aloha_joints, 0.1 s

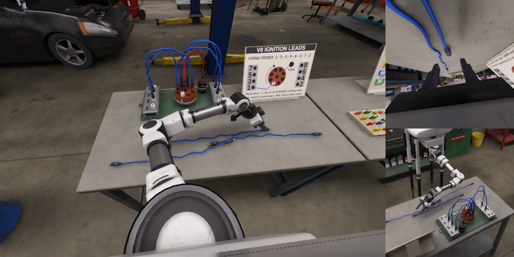R joints -23 70 87 103 -82 -52 -165, 668 -406 64, -1 -73 -69, 100 0 0, 50. Torso joints 687. Base. Head -6 52. Camera 245 -8 611, 61 -6 -79, -11 -99 0
[-0.404, 1.221, 1.524, 1.804, -1.431, -0.900, -2.882, 0.46, 0.687, 0.000, 0.000, 0.000, -0.105, 0.906]

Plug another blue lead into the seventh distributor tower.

[-0.355, 1.213, 1.530, 1.763, -1.404, -0.895, -2.902, 0.26, 0.687, 0.000, 0.000, 0.000, -0.105, 0.906]
